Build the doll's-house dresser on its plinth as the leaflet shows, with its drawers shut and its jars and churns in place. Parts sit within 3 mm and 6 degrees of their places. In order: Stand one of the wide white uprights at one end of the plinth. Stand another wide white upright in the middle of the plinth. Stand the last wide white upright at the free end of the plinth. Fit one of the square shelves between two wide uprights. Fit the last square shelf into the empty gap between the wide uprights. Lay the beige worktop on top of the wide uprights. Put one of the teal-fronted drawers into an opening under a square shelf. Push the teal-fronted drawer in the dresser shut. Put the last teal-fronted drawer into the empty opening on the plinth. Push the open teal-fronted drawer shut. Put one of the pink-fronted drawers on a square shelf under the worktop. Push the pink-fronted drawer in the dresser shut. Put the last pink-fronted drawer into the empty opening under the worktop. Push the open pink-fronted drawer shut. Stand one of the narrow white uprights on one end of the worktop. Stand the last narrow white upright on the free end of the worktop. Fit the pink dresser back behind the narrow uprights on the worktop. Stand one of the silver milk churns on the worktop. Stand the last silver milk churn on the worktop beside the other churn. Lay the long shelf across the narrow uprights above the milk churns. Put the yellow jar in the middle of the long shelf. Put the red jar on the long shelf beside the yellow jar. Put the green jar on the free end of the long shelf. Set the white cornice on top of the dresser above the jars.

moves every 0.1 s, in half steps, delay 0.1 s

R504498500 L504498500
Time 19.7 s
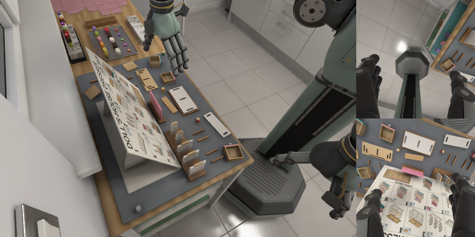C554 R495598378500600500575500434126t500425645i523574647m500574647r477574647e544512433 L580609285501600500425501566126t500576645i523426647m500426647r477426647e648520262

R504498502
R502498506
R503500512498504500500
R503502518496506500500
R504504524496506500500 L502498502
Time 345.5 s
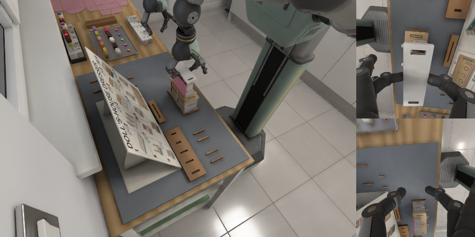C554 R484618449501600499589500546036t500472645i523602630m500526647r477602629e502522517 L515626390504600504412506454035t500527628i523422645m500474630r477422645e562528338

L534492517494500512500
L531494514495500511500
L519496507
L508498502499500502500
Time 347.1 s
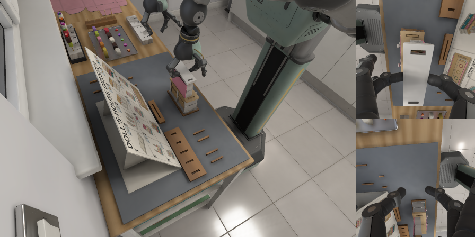C554 R485618449501600499589500546036t500472645i523602629m500526647r477602629e501522517 L514627390496600500411497455035t500527628i523422645m500474630r477422645e562528337

hold
L504500502500498500500
L504504502
L504506500
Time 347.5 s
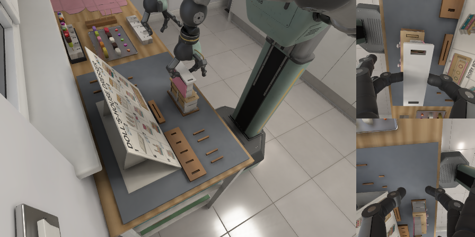C554 R485618449501600499589500546036t500472645i523602630m500526647r477602629e501522517 L514627390496600500411497454035t500527628i523422645m500474630r477422645e562528337

L504506500
L503508499
L503510499
hold
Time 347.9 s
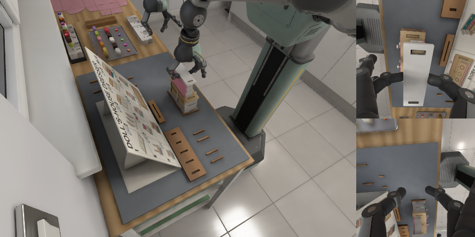C554 R485618449501600499589500546036t500472645i523602630m500526647r477602629e501522517 L514629390496600500411497454035t500527628i523422645m500474630r477422645e562529337

hold
L503500499501500498500t500496499m500507497
Lt500499500m500503499
Lt500501500m500500501
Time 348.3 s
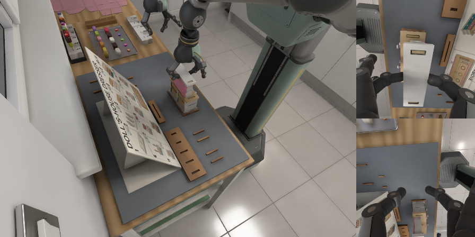C554 R485618449501600499589500546036t500472645i523602630m500526647r477602629e501522517 L514630390497600501411497454035t500527628i523422645m500474630r477422645e561529337

Lm500499500
Lt500501500
Lt500501500m500499500
Lt500504501m500497500
Lt500507502i500492496m500494501r500492496
Li500486492r500486492
Lt500504501i500484491m500496501r500486492
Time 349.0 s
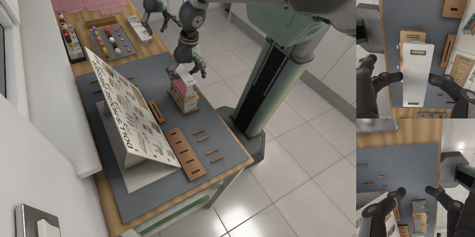C554 R485618449501600499589500546036t500472645i523602630m500526647r477602629e501522517 L514630390497600501411497454043t500531629i523421645m500471631r477421645e561529337

L503496499t500501501i500485490r500487491
L503480499i500488491r500489492
L504464497i500491493r500491493
L511464488
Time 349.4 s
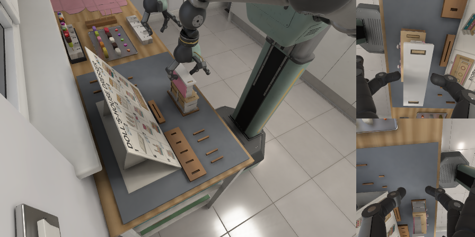C554 R485618449501600499589500546036t500472645i523602630m500526647r477602629e501522517 L514628390497600501411497454050t500535630i523403634m500467632r477405635e562529337

L518474473r500496497
L531482448498500499500i500499499r500497498
L543488425
L550490411e565492439
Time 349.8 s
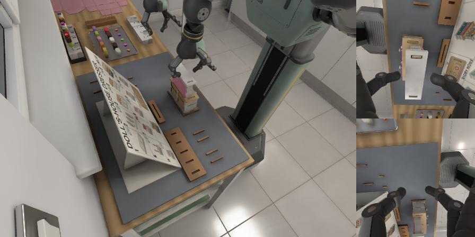C554 R485618449501600499589500546036t500472645i523602630m500526647r477602629e501522517 L517622384497600500411497454050t500535631i523398629m500467632r477398629e567525333

L554488404499500497500e574492439
L556488403i500498498e577498443
L556488403499500497500e580502444
L556488403499500497500e582502450
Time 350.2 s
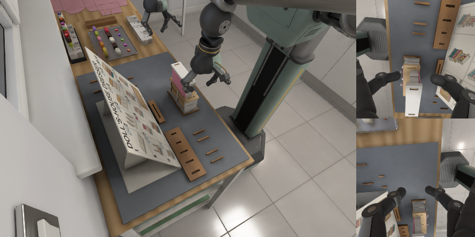C554 R485618449501600499589500546036t500472645i523602630m500526647r477602629e502522517 L528620364498600500411498454050t500534630i523399631m500467632r477397629e583524319

L555488405
L554488404499498497500
L550490411497500496500e571490480
L541492429e554484492
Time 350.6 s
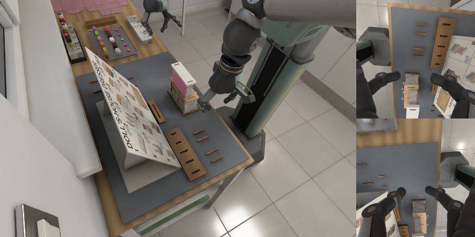C554 R485618449501600499589500546036t500472645i523602630m500526647r477602629e501522517 L540618344499600500412500453050t500534630i523399631m500467632r477397629e602526308

L528492454e535494493
L514496478
hold
hold
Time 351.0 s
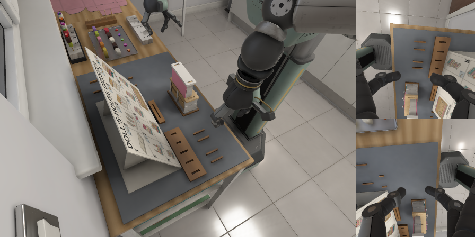C554 R485618449501600499589500546036t500472645i523602630m500526647r477602629e501522517 L546617332500600500411500454050t500534630i523399631m500467632r477397629e612524306

hold
hold
hold
hold
L503498504
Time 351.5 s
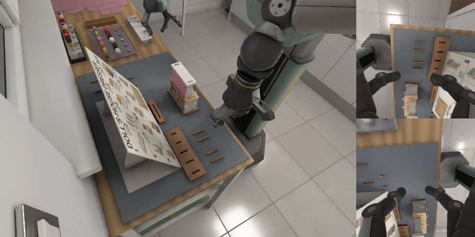C554 R485618449501600500589500546036t500472645i523602629m500526647r477602629e501522517 L546617332501600499411500454050t500534630i523399631m500467632r477397629e612524307

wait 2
L502498501
hold
Rt500497500m500503500
Rt500494500m500506500
Rt500490500m500510500
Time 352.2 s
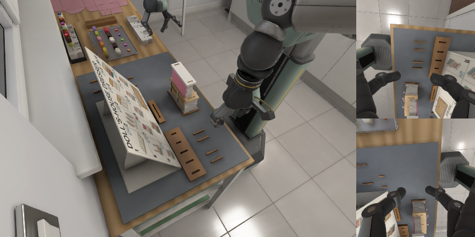C554 R485618449501600500589500546038t500471645i523602630m500527647r477602629e501522517 L546617332501600499411500454050t500534630i523399631m500467632r477397629e612524307

Rt500488500m500511500
Rt500487500m500512500
Rt500487500m500512500
Rt500487500m500512500
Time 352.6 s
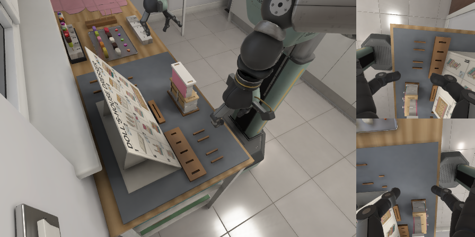C554 R485618449501600499589500546062t500460645i523602630m500539647r477602629e501522517 L546617332501600499411500454050t500534630i523399631m500467632r477397629e612524307

Rt500487500m500512500
Rt500487500m500513500
Rt500489499
Rm500507499
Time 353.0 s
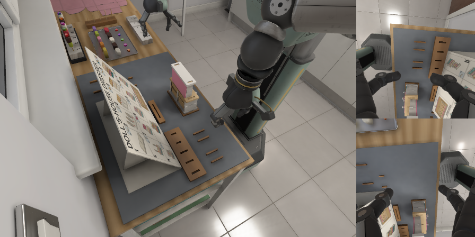C554 R485618449501600500589500546090t500446646i523602630m500553647r477602629e501522517 L546617332501600499411500454050t500534630i523399631m500467632r477397629e612524307

hold
Rt500498500
hold
hold
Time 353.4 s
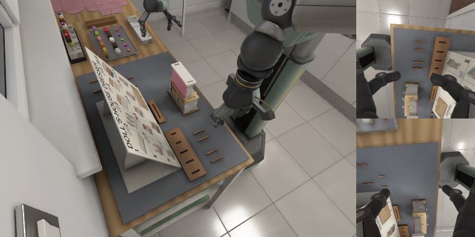C554 R485618449501600500589500546100t500441645i523602629m500558646r477602629e501522517 L546617332501600499411500454050t500534630i523399631m500467632r477397629e612524307

hold
hold
hold
hold
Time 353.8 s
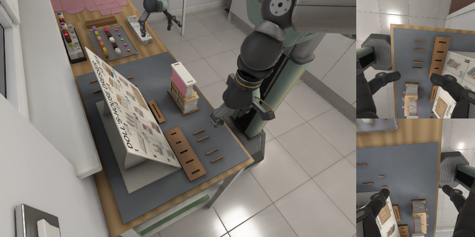C554 R485618449501600500589500546101t500440645i523602630m500558646r477602629e501522517 L546617332501600499411500454050t500534630i523399631m500467632r477397629e612524307

hold
hold
hold
hold
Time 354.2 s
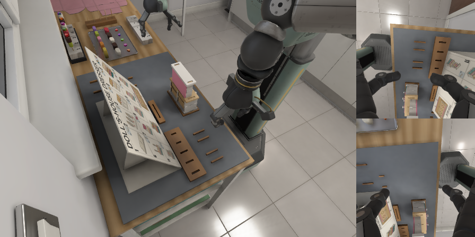C554 R485618449501600500589500546101t500440645i523602630m500558646r477602629e501522517 L546617332501600499411500454050t500534630i523399631m500467632r477397629e612524307

done
